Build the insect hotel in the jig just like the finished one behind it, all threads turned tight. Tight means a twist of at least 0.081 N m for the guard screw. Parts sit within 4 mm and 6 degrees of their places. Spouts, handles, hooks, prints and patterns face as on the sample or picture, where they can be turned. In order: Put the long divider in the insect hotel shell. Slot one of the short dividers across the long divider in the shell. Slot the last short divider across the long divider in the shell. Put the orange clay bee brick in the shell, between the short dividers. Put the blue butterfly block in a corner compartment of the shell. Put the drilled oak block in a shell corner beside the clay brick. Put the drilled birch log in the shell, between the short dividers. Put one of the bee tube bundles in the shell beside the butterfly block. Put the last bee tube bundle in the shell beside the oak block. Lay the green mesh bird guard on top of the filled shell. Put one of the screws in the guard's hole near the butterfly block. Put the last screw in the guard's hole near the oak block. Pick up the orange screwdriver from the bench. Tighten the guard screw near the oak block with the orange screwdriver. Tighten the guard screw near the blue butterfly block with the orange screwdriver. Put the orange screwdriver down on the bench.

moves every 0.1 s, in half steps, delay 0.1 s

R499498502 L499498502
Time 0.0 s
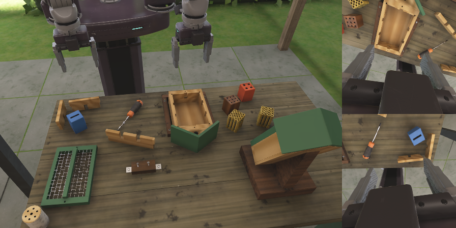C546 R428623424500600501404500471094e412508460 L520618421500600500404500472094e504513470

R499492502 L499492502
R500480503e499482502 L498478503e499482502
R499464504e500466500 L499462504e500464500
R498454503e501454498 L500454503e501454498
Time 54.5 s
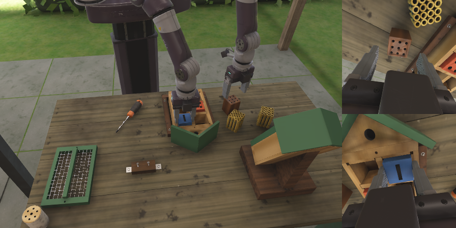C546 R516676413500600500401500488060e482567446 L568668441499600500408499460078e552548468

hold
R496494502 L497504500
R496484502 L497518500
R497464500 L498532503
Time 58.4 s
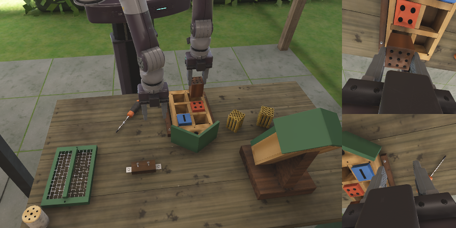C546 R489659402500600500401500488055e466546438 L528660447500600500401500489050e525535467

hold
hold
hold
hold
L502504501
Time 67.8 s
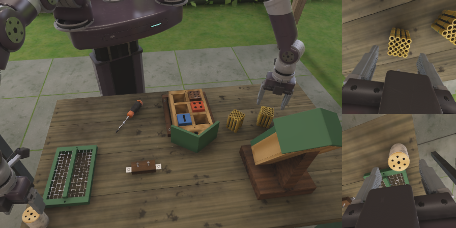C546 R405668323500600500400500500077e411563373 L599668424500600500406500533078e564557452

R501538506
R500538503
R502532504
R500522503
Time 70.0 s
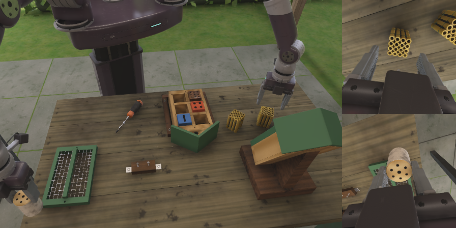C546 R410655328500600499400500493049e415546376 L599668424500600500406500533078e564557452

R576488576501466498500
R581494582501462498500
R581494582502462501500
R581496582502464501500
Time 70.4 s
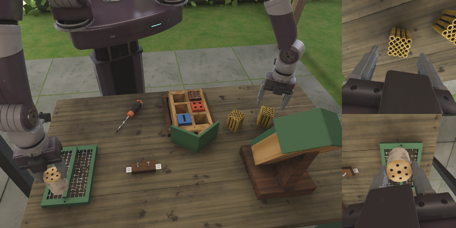C546 R427653344499600499405499468049e425536381 L599668424500600500406500533078e564557452

R581496579501464498500
R581498579501464498500
R579498581501464498500
R581498582501464498500
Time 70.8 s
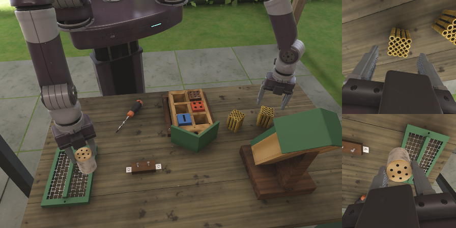C546 R443653360499600499417499445049e437531387 L599668424500600500406500533078e564557452

R581498582501464498500
R581498582503464500500
R579500581503464500500
R579500581501464498500
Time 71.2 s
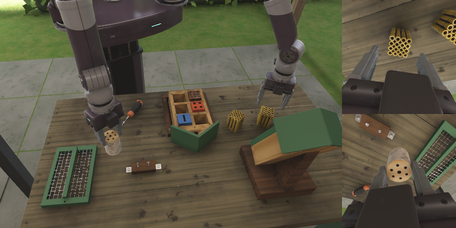C546 R458653375499600499431499427049e448529393 L599668424500600500406500533078e564557452

R579500581501464498500
R581500582501464498500
R581502582501464498500
R579504581501464498500
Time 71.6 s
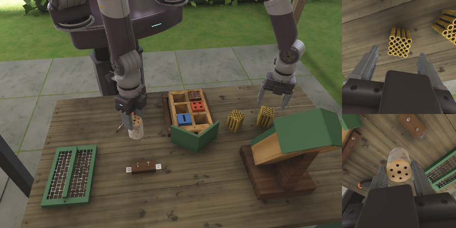C546 R477653393499600499455499411049e465528406 L599668424500600500406500533078e564557452

R579502581501464498500
R581502582501464498500
R579504581501464498500
R579504581501464498500
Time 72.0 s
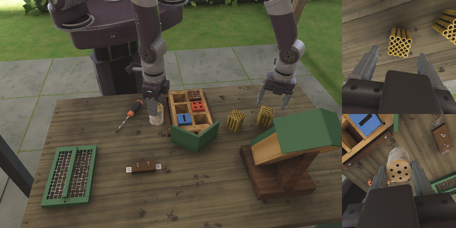C546 R492654408499600499476499403049e474529416 L599668424500600500406500533078e564557452

R579504581503464500500
R578506580501466498500
R570510574501468498500
R551518552501474498500
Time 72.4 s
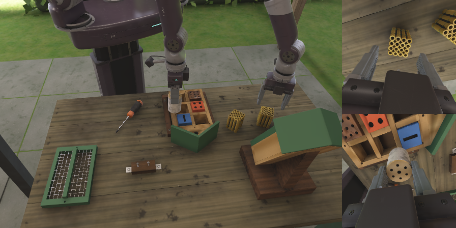C546 R510656426499600499504499400049e486533433 L600668424500600500406500533078e564557452

R531526533501482498500
R514520515501490498500
hold
hold
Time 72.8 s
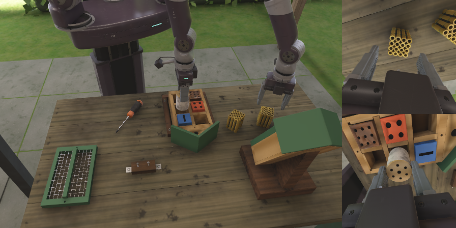C546 R514660430500600500512500401049e489537436 L600668424500600500406500533078e564557452

hold
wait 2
R496498499
hold
hold
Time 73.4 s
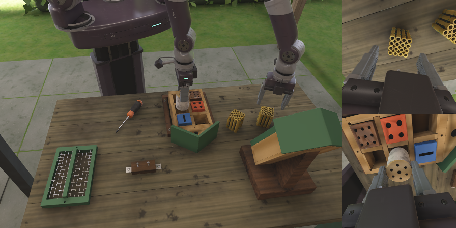C546 R514660430500600500512500401049e489537435 L599668424500600500406500533078e564557452

hold
R496504499
R495510496
R495516496
R497522498
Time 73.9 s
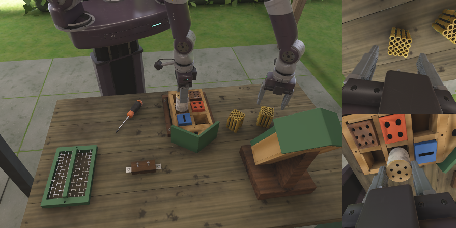C546 R514662429499600500512500401049e489539435 L599668424500600500406500533078e564557452

R497534500
R497544500
R497548500
R497546500
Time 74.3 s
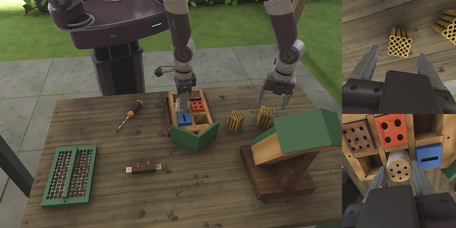C546 R513671429499600500512500401049e492547434 L600668424500600500406500533078e564557452

R499534502
R499520502
R497508500
hold
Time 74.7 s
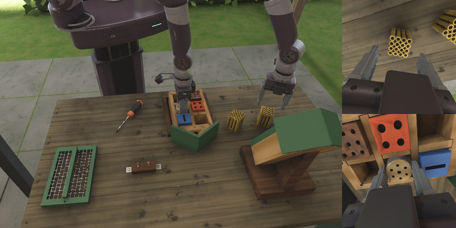C546 R514676429500600500512500401049e493552434 L599668424500600500406500533078e564557452

hold
hold
R497504500500500500510
R497504500500500500505
hold
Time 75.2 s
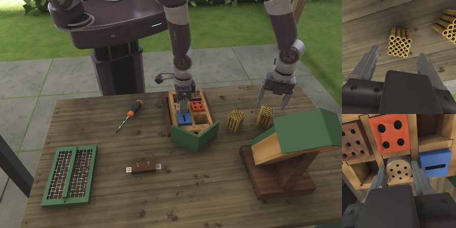C546 R514676429500600500512500401059e493552434 L599668424500600500406500533078e564557452

hold
R497494500 L497504500501500498500
R497484500 L497518500
R497464500 L496532499
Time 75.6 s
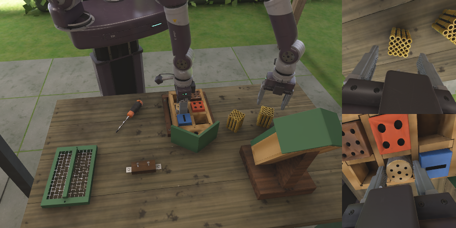C546 R514676429500600500512500401054e493551434 L599669424500600500406500533078e564558452

R496444499 L496540499
R497442500 L497538500
R496456502 L497530500
R496474502 L497518500
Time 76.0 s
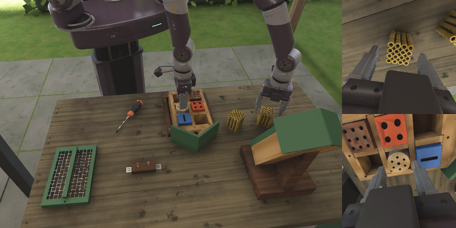C546 R513666429500600500512500401054e490541435 L599677424500600500406500533078e564566451

R497488500
hold
hold
L499498502500500500467
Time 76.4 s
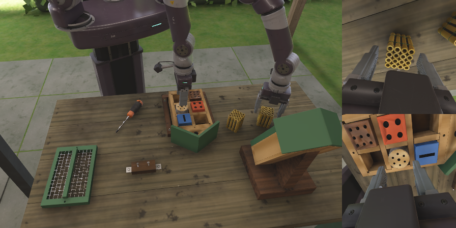C546 R513663429500600500512500401054e490540435 L599679424500600500406500533078e564567451

R497498500
hold
hold
hold
L497498500500500500495
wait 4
L496498499
hold
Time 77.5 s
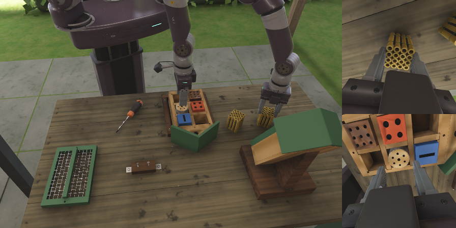C546 R513663429500600500512500401054e490540435 L599679424500600500406500533049e565567451

hold
hold
R488498493500504500500 L497484500
R475496484500510500497 L497468500
R454496471500520500500 L497444500
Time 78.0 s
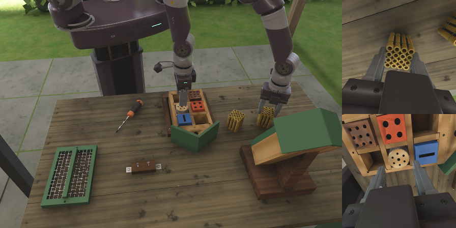C546 R513663428499600500511500401054e490540434 L599679424500600500406500533049e564566451

R437494461500530500500 L494426501
R426494453498534499500e481484451 L496412499e495462504
R424494449498536499496 L493410500
R422496447500538500500 L478418499500496500500
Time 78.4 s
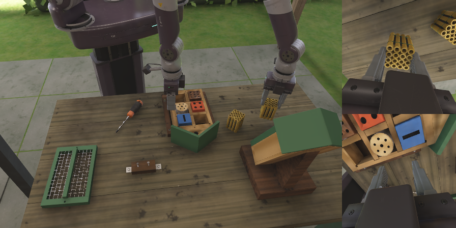C546 R499662419500600500489500401047e484536424 L599663424500600500406500533049e561551453

R420494446500538500500 L458434496500492500500
R420496446500536500500 L430458491500486500500
R420496446500538500497 L406476485500482500500
R420498446500538500500e423500463 L392488485502480501500e459452472
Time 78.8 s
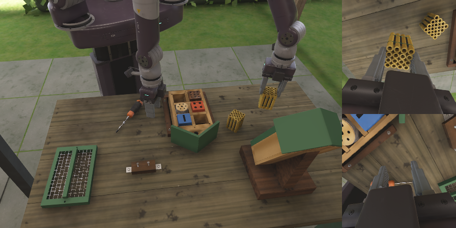C546 R483662408500600500463500407044e475535411 L589651422501600500403501526049e553539453

R422496445499538502500e417502468 L387492484500480503500e457458468
R420498446500538500500e423502463 L386496486500480503500e449470472
R420498446500538500500 L387498484499478502500e441478476
R422500445500538500500 L389500485500478500500e439484475
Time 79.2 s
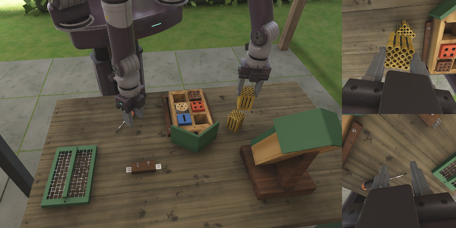C546 R467662397500600500439500421044e459535402 L566650419500600500401500511049e542531447

R423502443500538500497 L389502485500478500500e437490474
R422502445500536500500 L389506485500480503500e439496472
R422502445500536500500 L393512486500480503500e440504473
R422504445500538500500 L416526490499484502500e454516471
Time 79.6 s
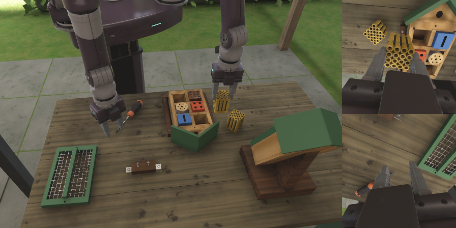C546 R450662386500600500420500440041e445536393 L543651416500600500400500496049e529530442

R422504445500538500500 L442538492499490502500
R422504445499538502500 L468538496499494502500
R422506445499538502500 L484530498
R422508447499536502500 L493516502
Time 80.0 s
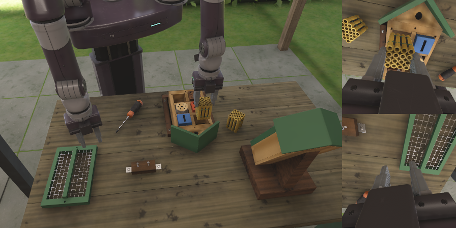C546 R434664374500600500406500465041e430538387 L533658414500600500401500489049e525535437

R425512450497534500500
R440524460497530500500
R457534471499522502500
R474534481499514502500 L502498501
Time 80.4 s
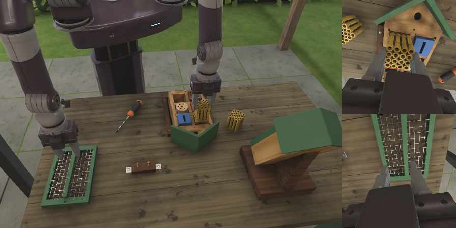C546 R420668365500600500401500487041e420545384 L532660414500600500401500489049e525536437

R487528490499508502500
R496516499
hold
hold
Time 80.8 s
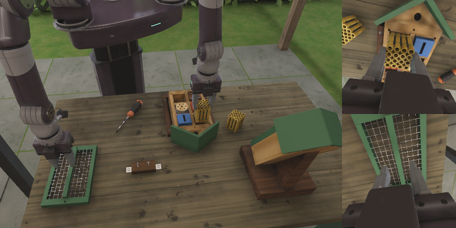C546 R418674363500600500400500492041e419549382 L532660414500600500401500489049e525536437

hold
hold
R502498501
R504496501 L503500502
hold
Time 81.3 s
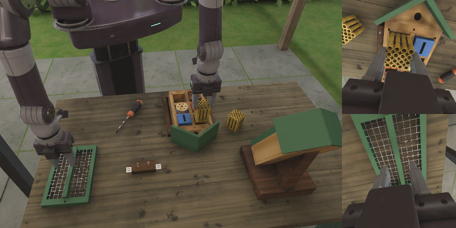C546 R418674363500600500400500492041e419549382 L532660414500600500401500489049e525536437

L502498504
hold
hold
L501504506
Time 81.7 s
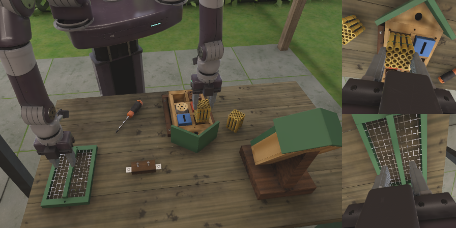C546 R418673363500600500400499492041e419549382 L532660414500600500401500489049e525536437

L501510506
L501516506
L500522503
L500534503
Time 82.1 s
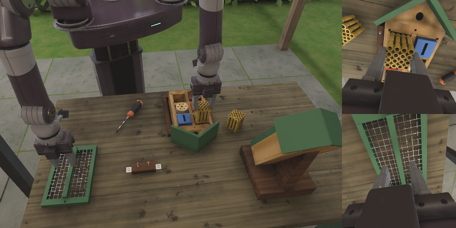C546 R418673363500600500400499492041e419549382 L532663415500600500401500489049e525539436

L500544503
L500550503
L500548503
L500538503
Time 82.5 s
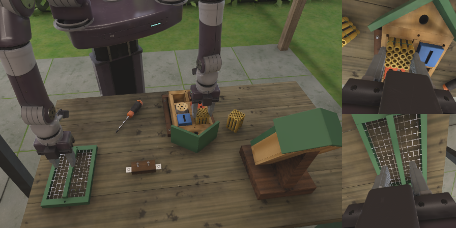C546 R418673363500600500400499492041e419549382 L532673415500600500401500489049e526548433

L500524503
L500510503
hold
hold
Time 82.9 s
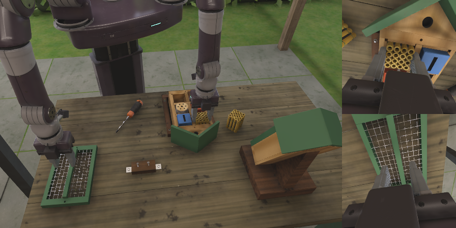C546 R418673363500600500400500492041e419549382 L532677415500600500401500489049e527551432

hold
L500500503500500500510
L500500503500500500505
L500500503
hold
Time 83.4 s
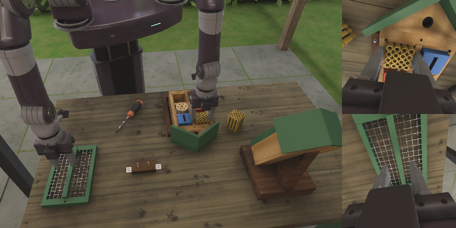C546 R418673363500600500400500492041e419549382 L532677415500600500401500489054e527551432

L500492503
L500480503
L502462504500498500500
L505442504
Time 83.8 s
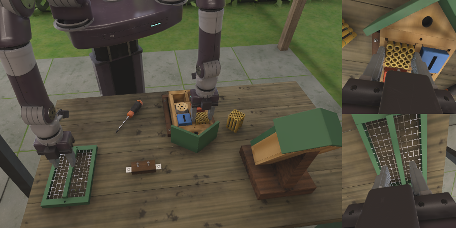C546 R418673363500600500400499492041e419549382 L532674415500600500401500489054e526548433

L516440505500490500508
L534456505500480500500
L548476508500472500515
L558490508500466500500
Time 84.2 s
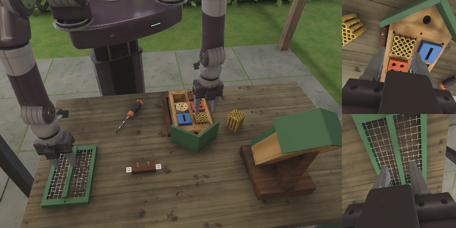C546 R418673363500600500400500492041e419549382 L537664415500600500402500479054e530540437

L563496509500464500520
L560500510500464500500
L560502510500464500503
L559504511501464498500
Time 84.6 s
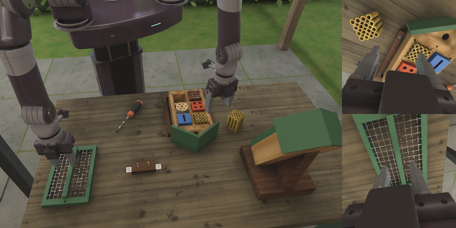C546 R418673363500600500400499492041e419549382 L550664417499600500411500454077e538541440

L557506510501464498500
L558510508500462500500
L556512509500466500500
L551514508498474499500
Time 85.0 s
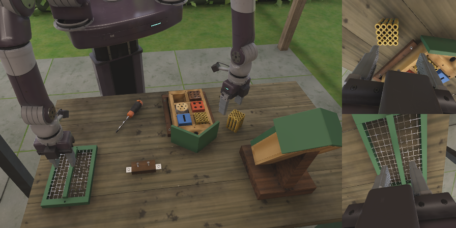C546 R418673363500600500400500492041e419549382 L560665418499600500424500434077e544544442

L535512506500484497500
L516506505
L503500502500498500500
hold
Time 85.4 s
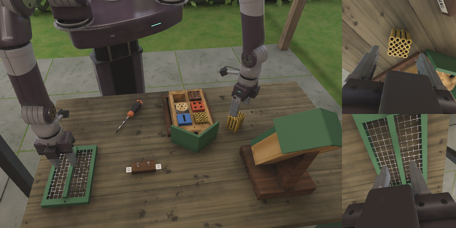C546 R418673363499600500400499492041e419549382 L568668419500600500434500425077e549547443

hold
hold
L499512502
L498528503
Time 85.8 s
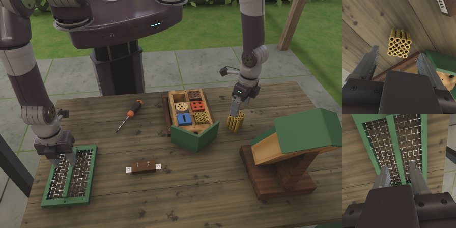C546 R418673363499600500400499492041e419549382 L568668419500600500434500425077e549548443

L498540503
L498542503
L499536502
L500524503500500497500
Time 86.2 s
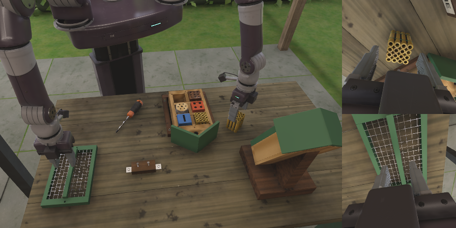C546 R418673363499600500400499492041e419549382 L568677419499600501434500425077e550556442

L500512503
hold
hold
L499498502500502500468
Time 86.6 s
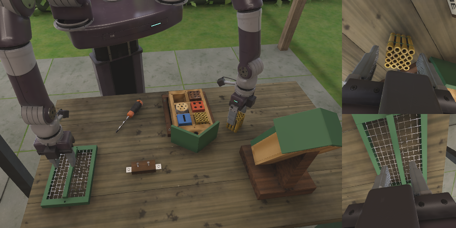C546 R418673363499600500400499492041e419549382 L568679419501600500434501425077e550557441

hold
hold
hold
hold
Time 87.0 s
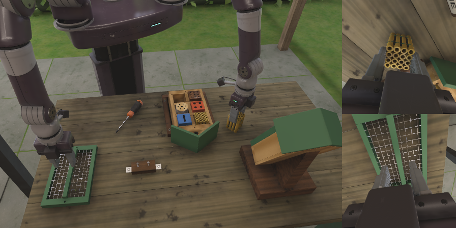C546 R418673363499600500400499492041e419549382 L568679419501600500433501425050e550557441

L500498503500498500495
hold
hold
L499486502
L499470502
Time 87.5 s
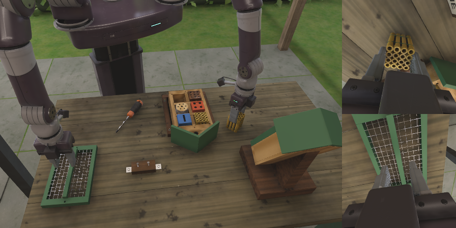C546 R418673363499600500400499492041e419549382 L568679419500600501434501425049e550557441

L500446503499500502500
L499426504
L495416506
L488418509500496500500
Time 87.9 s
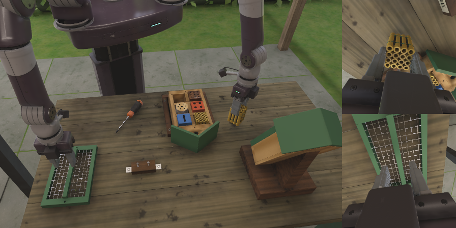C546 R418673363499600500400499492041e419549382 L567665419500600500434500425049e548544444

L468436516502486501500
L448456526502476501500
L429474535500470500500
L417486541499464502500
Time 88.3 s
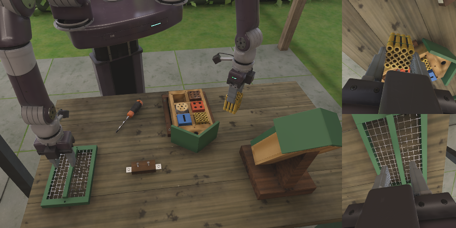C546 R418673363499600500400499492041e419549382 L558655424501600500446500416049e541532447

L411494543500462503500
L411498543502462501500
L411500543502462501500
L411500543499462502500
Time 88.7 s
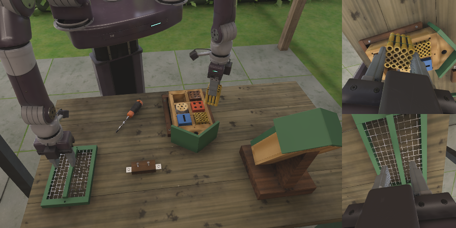C546 R418673363499600500400499492041e419549382 L539654433500600500471500404049e532528447

L411502543499460502500
L412504542502460501500
L414508539502462501500
L418512537500466503500
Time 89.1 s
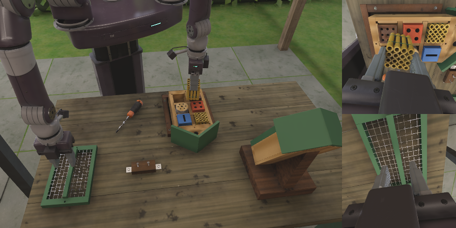C546 R418673363499600500400499492041e419549382 L521655441501600500499500400049e519528449

L440520528499476502500
R500498503 L464526518499486502500
L485518507
L496506502
